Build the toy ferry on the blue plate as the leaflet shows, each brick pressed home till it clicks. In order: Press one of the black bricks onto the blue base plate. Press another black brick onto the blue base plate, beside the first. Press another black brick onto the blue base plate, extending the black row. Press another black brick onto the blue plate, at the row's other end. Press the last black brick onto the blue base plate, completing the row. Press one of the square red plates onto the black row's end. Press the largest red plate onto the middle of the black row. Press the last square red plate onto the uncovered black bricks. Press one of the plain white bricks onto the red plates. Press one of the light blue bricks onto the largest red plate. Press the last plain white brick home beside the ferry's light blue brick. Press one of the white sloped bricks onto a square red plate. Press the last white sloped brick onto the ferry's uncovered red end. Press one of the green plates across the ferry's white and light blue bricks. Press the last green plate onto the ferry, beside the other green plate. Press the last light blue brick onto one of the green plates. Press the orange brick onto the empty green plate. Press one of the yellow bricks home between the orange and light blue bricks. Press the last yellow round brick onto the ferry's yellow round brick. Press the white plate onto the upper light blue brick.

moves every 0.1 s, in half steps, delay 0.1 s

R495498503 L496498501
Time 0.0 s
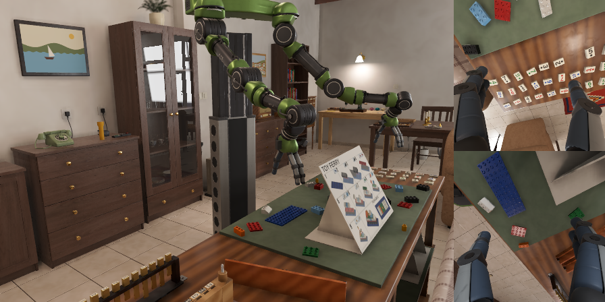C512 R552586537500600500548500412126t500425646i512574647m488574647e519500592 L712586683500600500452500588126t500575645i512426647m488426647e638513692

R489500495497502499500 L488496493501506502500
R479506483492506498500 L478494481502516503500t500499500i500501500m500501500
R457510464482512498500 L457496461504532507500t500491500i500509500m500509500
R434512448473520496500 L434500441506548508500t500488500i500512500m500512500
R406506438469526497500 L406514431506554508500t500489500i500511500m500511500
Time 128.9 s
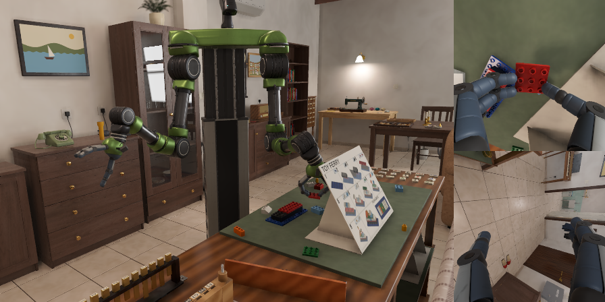C512 R376576537453552429470415457126t500425646i512574647m488574647e438576631 L583621575492600505596509475035t500527629i512474631m488474631e559578661

L377500421495546496500
L372502420493548493500
L371504423490548492500
L381508430490544492500
L398512441490538492500
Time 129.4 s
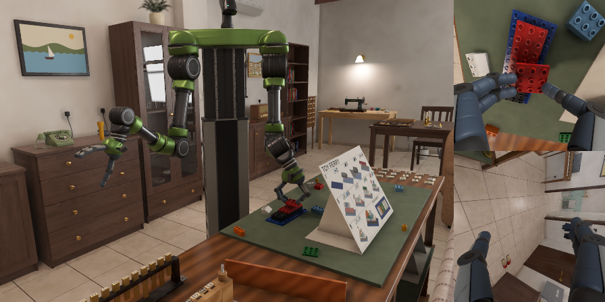C512 R376576537453552429470415457126t500425646i512574647m488574647e438576631 L556622558499600502583502444035t500527629i512474631m488474631e555576651

L432516459494526494500
L463520477495514496500
L488516493
hold
L501500502
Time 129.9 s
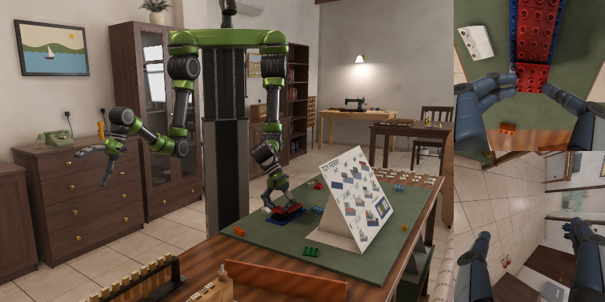C512 R376576537453552429470415457126t500425646i512574647m488574647e438576631 L547626552502600499575498434035t500527629i512474631m488474631e553576648

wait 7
L502500503
L504500502
hold
hold
hold
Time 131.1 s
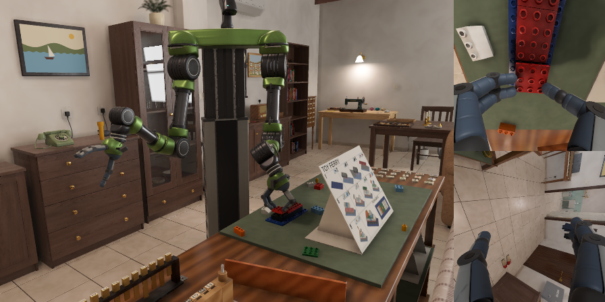C512 R376576537453552429470415457126t500425646i512574647m488574647e438576631 L547626552502600499575498434035t500527629i512474631m488474631e553576648

L498500504500502500500
L496504505497504499500
L497508507
L502512506
L505512504
L507510500
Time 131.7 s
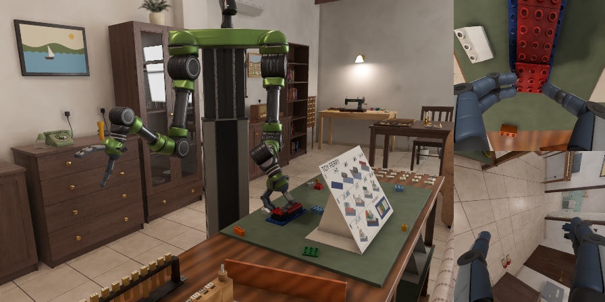C512 R376576537453552429470415457126t500425646i512574647m488574647e438576631 L547628553502600498574497433035t500527629i512474631m488474631e553576649

L506506501
L503504505
L500502507
L498502508
L501502504
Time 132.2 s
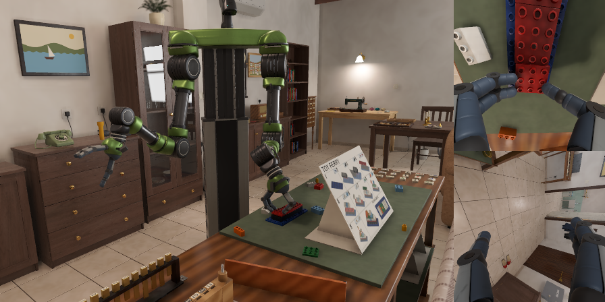C512 R376576537453552429470415457126t500425646i512574647m488574647e438576631 L547628553502600498574497433035t500527629i512475631m488474630e553576650

L501504502
L503510501
L501516502
L502522503
L502528503
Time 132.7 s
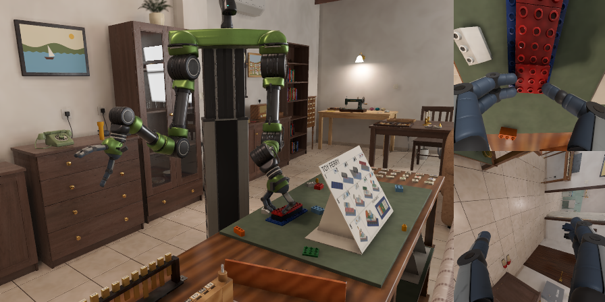C512 R376576537453552429470415457126t500425646i512574647m488574647e438576631 L547629553502600497574497433035t500527629i512474630m488474630e553576650

L502534503
L503540505503500501500
L503546505
L502550506
L502550506
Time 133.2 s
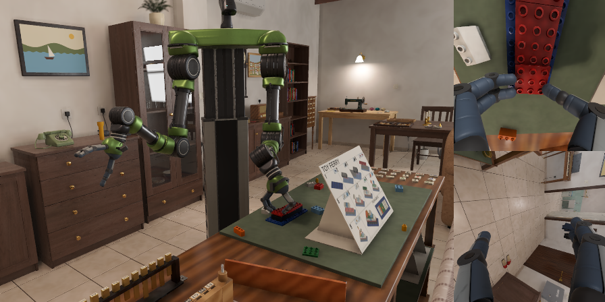C512 R376576538453552429470415457126t500425646i512574647m488574647e438576631 L547629553503600496574495433036t500527627i512473628m488473628e553576649

hold
L502540506
hold
hold
L501538509497500492500
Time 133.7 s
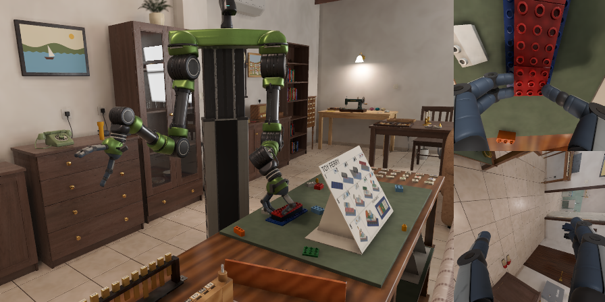C512 R376576537453552429470415457126t500425646i512574647m488574647e438576631 L547631552504600496574494433037t500526625i512472630m488472630e553576650

L499540510487500485500
L499542510488502486500
L501544509496502493500
L503544508
L503542508
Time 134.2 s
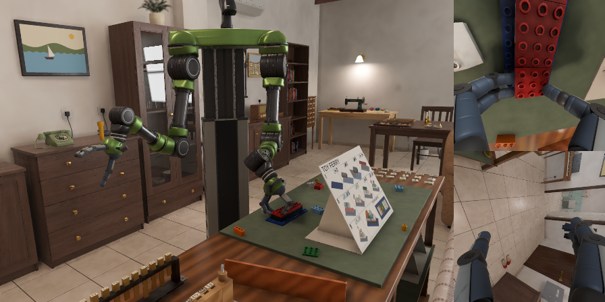C512 R376576537453552429470415457126t500425646i512574647m488574647e438576631 L547632552513598487573481434037t500527625i512473630m488473630e553577653

hold
hold
L503520505
L502504503t500496502i500503500m500503500
L503500501t500499500i500501500m500501500
Lt500501499i500499500m500499500
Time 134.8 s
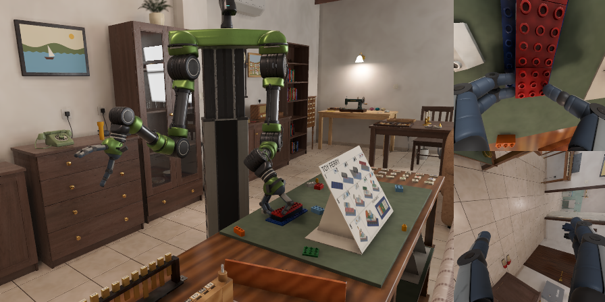C512 R376576537453552429470415457126t500425646i512574647m488574647e437576631 L547631553513598488573482434037t500527627i512473631m488473631e553577653

L501502502t500503500i500498499m500498499
Lt500504503i500497499m500497499
Lt500505507i500496501m500496502
Lt500509511i500493506m500493506
Lt500510511m500494506
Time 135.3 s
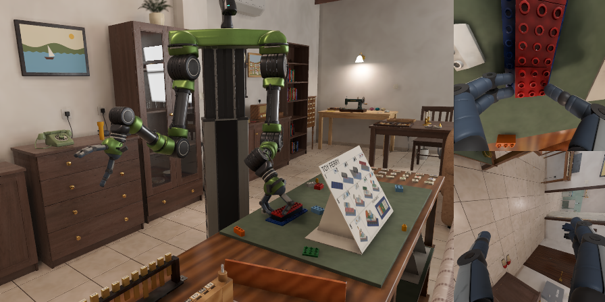C512 R376576537453552429470415457126t500425646i512574647m488574647e437576631 L547631553512599489573484434046t500532630i512469631m488469631e553577653

Lt500509509
Lt500503503
Lt500498498
Lt500496496
hold
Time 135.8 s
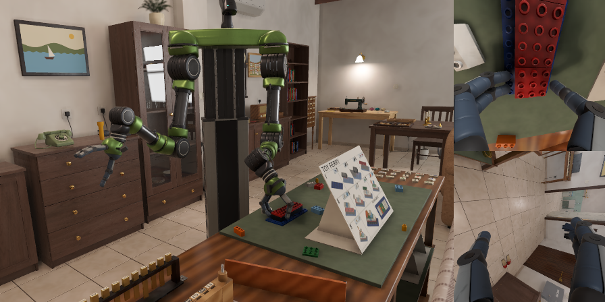C512 R376576537453552429470415457126t500425646i512574647m488574647e437576631 L547631553512599490573484434058t500539638i512464636m488464636e553577653

hold
L501498502
L501492502
L502482503501500502500
L510464508512500514500
L517450510521500524500t500496494i500504494m500504494
